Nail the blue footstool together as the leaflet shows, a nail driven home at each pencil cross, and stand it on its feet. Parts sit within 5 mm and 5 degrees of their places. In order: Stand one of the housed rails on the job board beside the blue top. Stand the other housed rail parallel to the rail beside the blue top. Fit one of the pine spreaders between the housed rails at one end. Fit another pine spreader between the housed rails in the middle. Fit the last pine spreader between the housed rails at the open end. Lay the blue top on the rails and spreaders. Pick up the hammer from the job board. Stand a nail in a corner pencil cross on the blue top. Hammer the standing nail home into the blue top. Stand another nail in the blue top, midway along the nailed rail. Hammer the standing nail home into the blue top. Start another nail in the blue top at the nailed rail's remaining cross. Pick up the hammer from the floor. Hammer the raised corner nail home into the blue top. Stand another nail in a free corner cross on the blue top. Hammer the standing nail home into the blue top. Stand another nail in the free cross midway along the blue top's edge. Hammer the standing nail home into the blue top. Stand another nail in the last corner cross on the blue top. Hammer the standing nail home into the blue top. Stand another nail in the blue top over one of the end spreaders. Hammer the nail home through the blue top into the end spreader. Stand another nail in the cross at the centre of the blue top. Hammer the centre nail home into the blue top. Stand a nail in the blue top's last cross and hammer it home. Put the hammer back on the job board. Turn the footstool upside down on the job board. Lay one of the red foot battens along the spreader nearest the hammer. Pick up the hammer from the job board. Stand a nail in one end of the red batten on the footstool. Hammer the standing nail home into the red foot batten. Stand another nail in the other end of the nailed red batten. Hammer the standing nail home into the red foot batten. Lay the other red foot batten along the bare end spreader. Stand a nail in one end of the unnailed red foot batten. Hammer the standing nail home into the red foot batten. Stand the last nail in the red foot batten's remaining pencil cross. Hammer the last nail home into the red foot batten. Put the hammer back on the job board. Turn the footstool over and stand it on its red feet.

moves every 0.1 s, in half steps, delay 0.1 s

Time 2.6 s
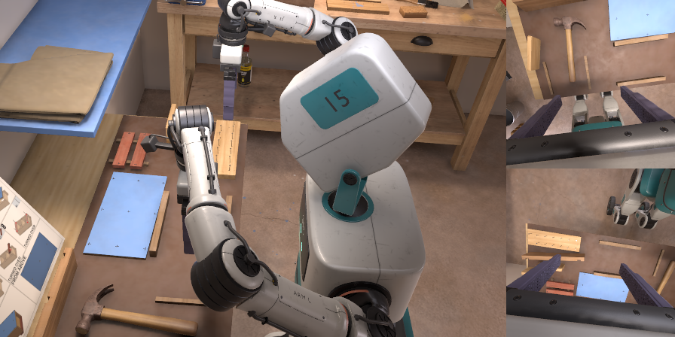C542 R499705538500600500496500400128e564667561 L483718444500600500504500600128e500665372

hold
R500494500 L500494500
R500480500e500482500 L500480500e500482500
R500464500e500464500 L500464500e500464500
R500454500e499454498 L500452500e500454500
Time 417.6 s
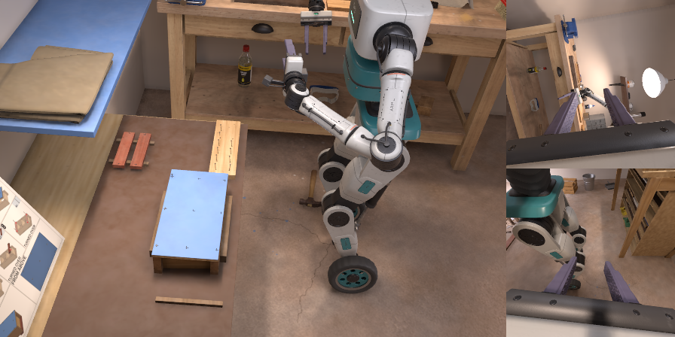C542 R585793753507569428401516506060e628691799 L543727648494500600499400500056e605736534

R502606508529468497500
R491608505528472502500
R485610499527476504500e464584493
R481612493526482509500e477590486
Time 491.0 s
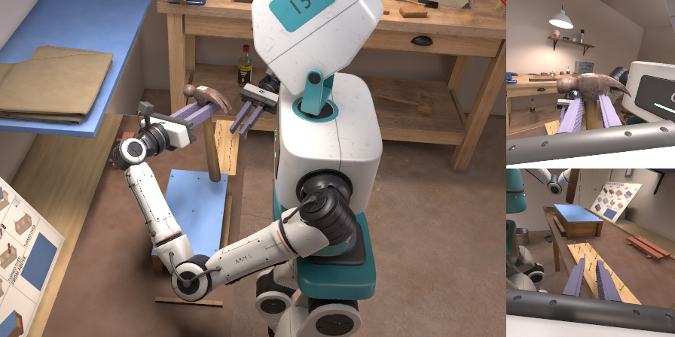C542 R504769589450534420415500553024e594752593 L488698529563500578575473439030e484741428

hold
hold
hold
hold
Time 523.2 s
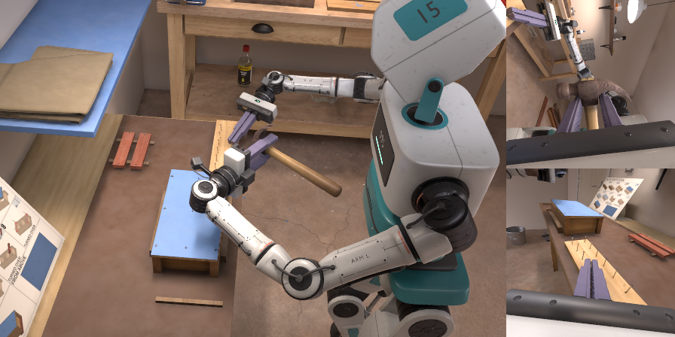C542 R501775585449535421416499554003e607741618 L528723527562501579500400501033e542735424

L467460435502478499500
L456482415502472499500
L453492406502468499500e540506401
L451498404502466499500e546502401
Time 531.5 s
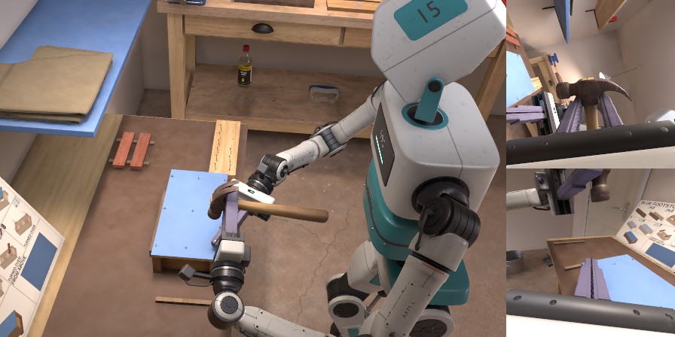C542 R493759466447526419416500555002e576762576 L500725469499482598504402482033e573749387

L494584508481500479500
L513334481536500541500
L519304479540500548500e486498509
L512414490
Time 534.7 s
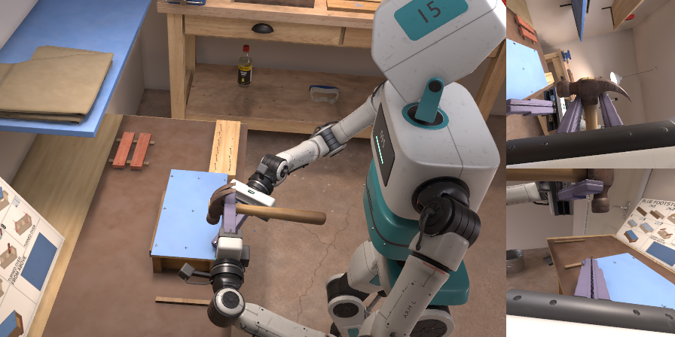C542 R494760466447527419416500555002e576762576 L500727470499494600503400494032e572746384

L493538498487498492500
L500504500
hold
R500500500500500500512
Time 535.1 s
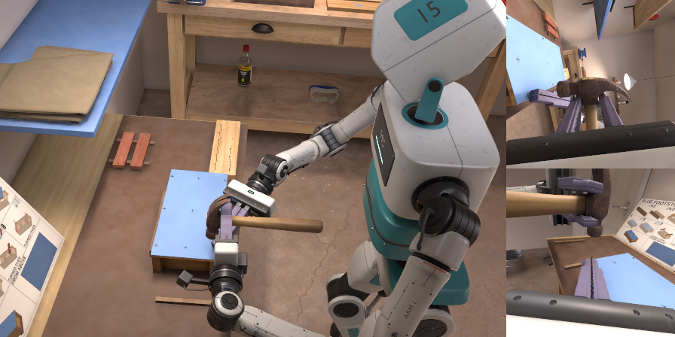C542 R493760466447527419416500555002e576762576 L499732469498500600499400500032e572744383

hold
hold
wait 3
R503500501
R511494513
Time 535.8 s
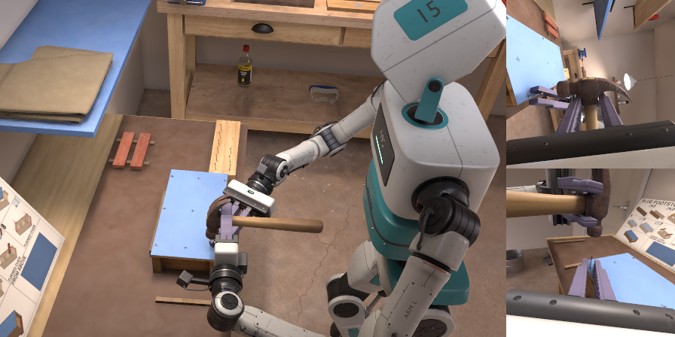C542 R493760466447527419416500555014e576762576 L499732469498500600499400500032e572744383

R521488533500500500506
R525484559
R521486579500498500504
R514490596502498499500
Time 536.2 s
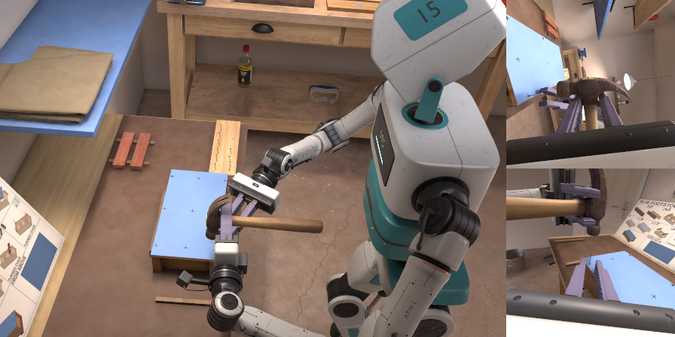C542 R498758476447527419416500555024e580759588 L499732469498500600499400500032e572744383

R509496606
R507500609501500497500
R505500610
R505500610502498499500
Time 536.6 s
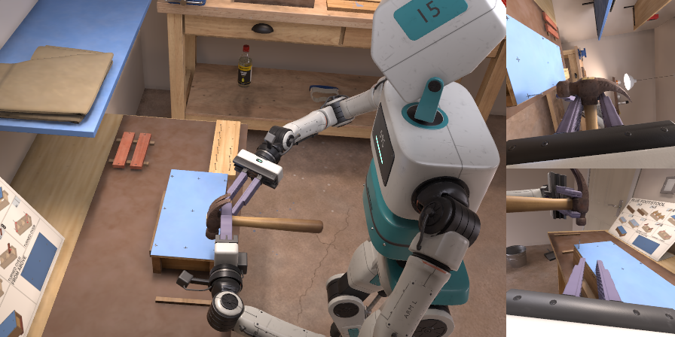C542 R499757499448529420416500555024e588746609 L499732469498500600499400500032e572744383

R506502611502498499500
R506500611501500497500
R505500610
R505500608502500499500
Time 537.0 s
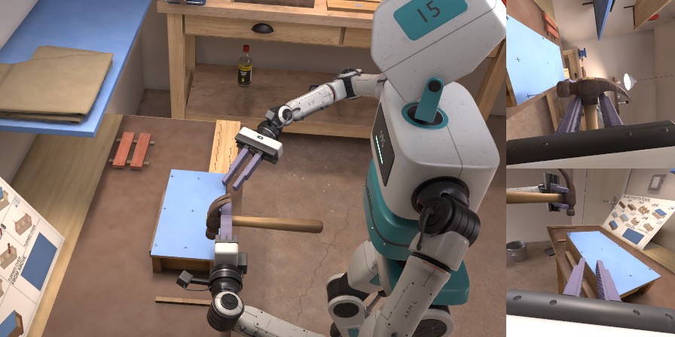C542 R501757523448531420416500555024e599734621 L499732469498500600499400500032e572744383

R507500607502498499500
R507500609
R505502610501500497500
R505504610
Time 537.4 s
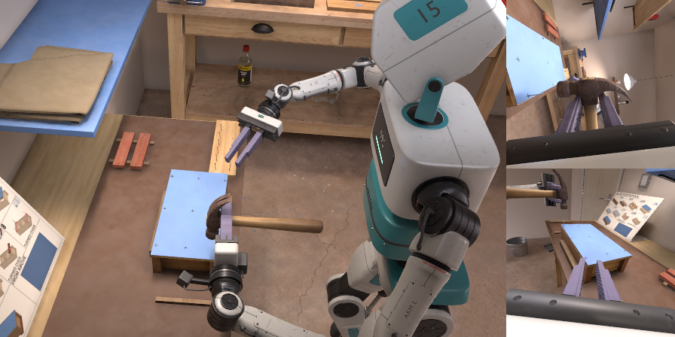C542 R502757547449532420416500554024e608728625 L499732469498500600499400500032e572744383

R507510607
R506528599502498499500
R505548589
R504554572501500497500
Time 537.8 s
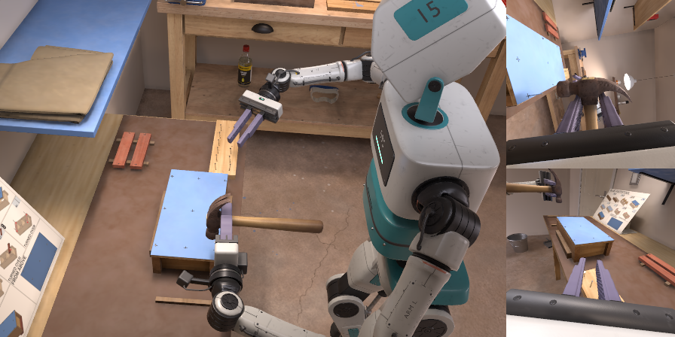C542 R503761570449533421416499554024e611728625 L499732469498500600499400500032e572744383

R504548553
R503530530
R503514510
hold
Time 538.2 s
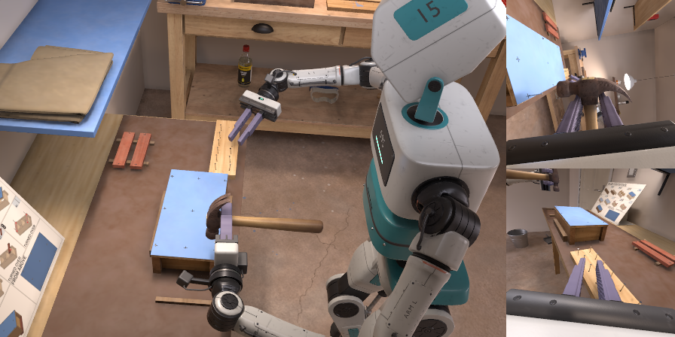C542 R503769580449534421416500554024e611731624 L499732469498500600499400500032e572744383

hold
L504432505526494517500
L508376506549490529500
L509406501536492520500
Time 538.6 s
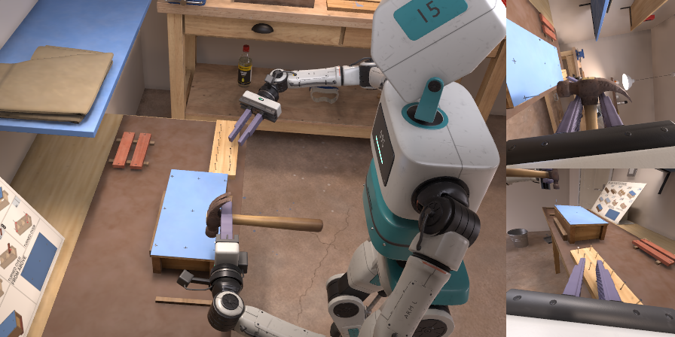C542 R503769579449534421416500554024e611731624 L499723470495487599508401487032e574749386

L501492502507498502500
L484644516471500463500e508494487
L479734526453500437500e505490484
L497550505491500486500e505500494
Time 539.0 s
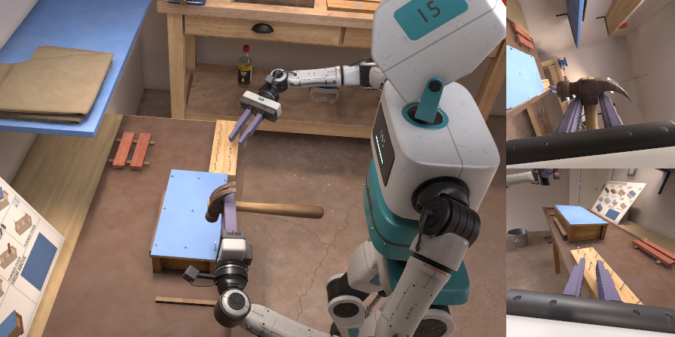C542 R504769580449534421416500554024e611731624 L498736472492493599495400492032e576749386

L517320480534500548500e496504508
L518314477537500549500e490502509
L509450495509500514500
L486640517471500463500
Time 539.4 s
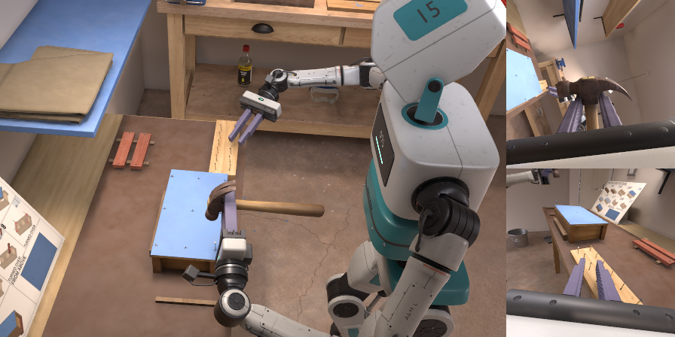C542 R504769580449534421416500554024e611731624 L500716470494478597513403478031e575750386

L479732526453500437500
L497550503491500486500e503500497
L515320481534498548500e495498504
L516314478536500547500e492500507
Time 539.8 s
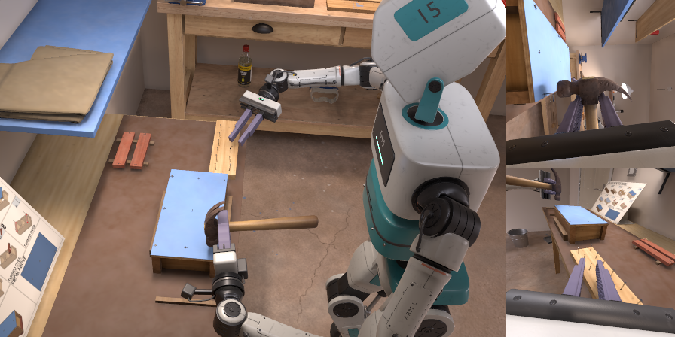C542 R503770580449534421416500554024e611731624 L498733472491490599498401489031e576750386

L509450495511502513500e497500503
L486640517476500464500e510500493
L479734526453500439500e506496492
L497550503489500487500e503500497
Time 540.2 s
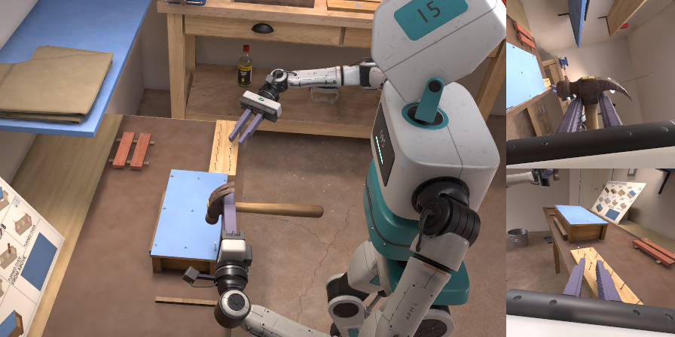C542 R504769579449534421416500554024e611731624 L498737473492493599494400493031e576749386

L515324481532498547500e497502505
L516314478536498547500e494502506
L511448494511502513500
L486638515474500464500
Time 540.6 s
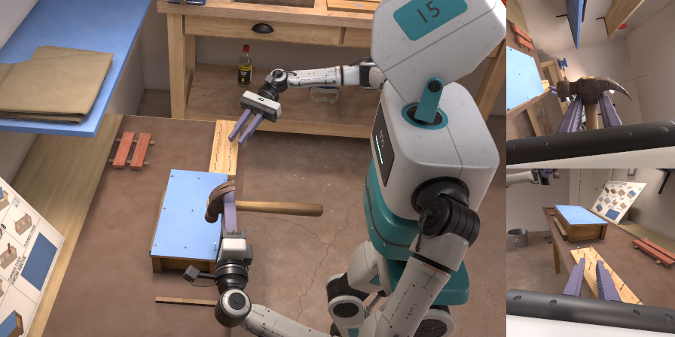C542 R504769580449534421416500554024e611731624 L500717470494479598512403480031e575750386

R498500501 L479734526453500439500e502494493
L497548505492500488500e503498497
L515334481529498545500e498500501
L512384479513500534500e500488485
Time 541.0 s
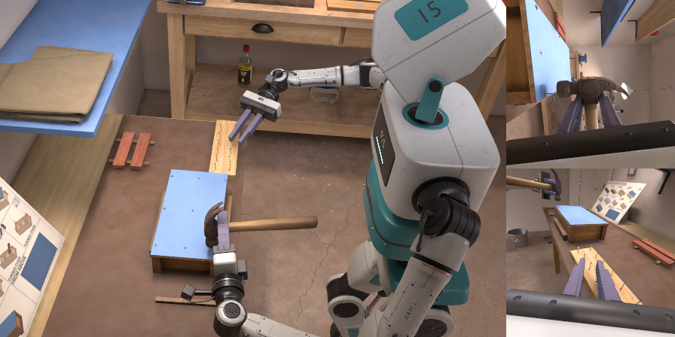C542 R503770580449534421416500554024e611731624 L498735472491490599498401490030e576750386

L506546492473500494500
L497584497474498483500
L497532499
hold
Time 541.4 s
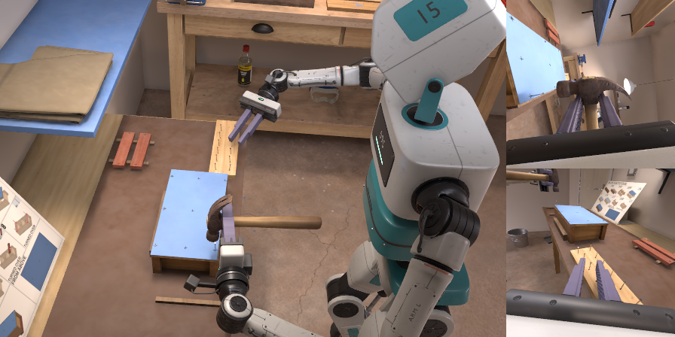C542 R503770579449534421416500554024e611731624 L499736470491499600500400499031e577746382

L502496499
hold
hold
L499432498537502509500
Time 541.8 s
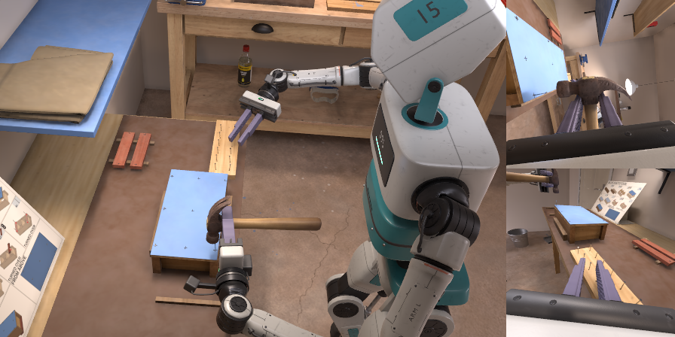C542 R503769580449534421416500554024e611731624 L499736470491500600500400500031e577746382

L498378492571504517500
L499412490552502513500
L497492499515500500500e503524530
L491628518476500466500
